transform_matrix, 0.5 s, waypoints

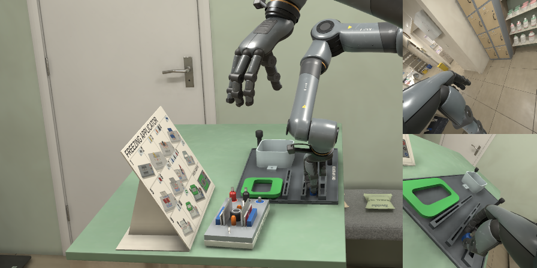R 415 -214 35, 0 0 -100, -1 -100 0, 10, tips 17 34 123, 25 60 125, 6 60 124, -13 40 59. L 602 336 463, 0 0 -100, -71 -70 0, 96, tips 17 13 122, 29 -106 123, 6 -107 125, -18 -107 121. Camera 682 1517 748, 2 -96 -29, -100 0 -7
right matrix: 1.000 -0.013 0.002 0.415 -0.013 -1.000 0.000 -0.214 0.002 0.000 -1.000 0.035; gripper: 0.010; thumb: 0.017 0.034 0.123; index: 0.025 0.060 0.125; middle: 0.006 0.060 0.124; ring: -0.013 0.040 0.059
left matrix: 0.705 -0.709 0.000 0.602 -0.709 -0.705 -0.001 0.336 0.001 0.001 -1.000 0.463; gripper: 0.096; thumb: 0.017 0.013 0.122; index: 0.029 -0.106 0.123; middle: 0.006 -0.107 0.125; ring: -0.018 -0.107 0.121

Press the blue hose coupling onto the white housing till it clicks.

right matrix: 1.000 -0.013 0.002 0.420 -0.013 -1.000 0.000 -0.214 0.002 0.000 -1.000 0.065; gripper: 0.000; thumb: 0.018 0.049 0.118; index: 0.024 0.052 0.122; middle: 0.006 0.054 0.121; ring: -0.013 0.042 0.057
left matrix: 0.707 -0.707 0.000 0.602 -0.707 -0.707 -0.001 0.336 0.001 0.001 -1.000 0.462
